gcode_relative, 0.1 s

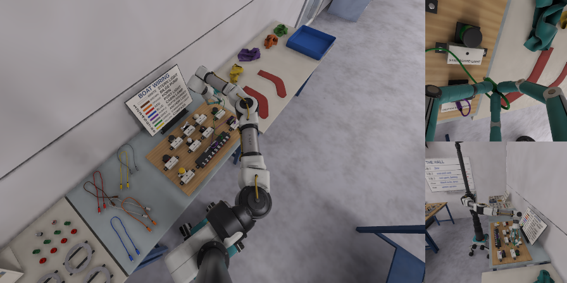R 663 -554 173, -3 -57 -82, -2 -82 57, 7, tips 0 -12 199, 8 4 199, -8 4 198. Base. Camera 33 -48 1105, 38 -27 -89, -59 -81 0

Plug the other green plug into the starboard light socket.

G91 G1 X0.1 Y0.1 Z-18.2 A-1.8 B0.1 C0.2 S0.0
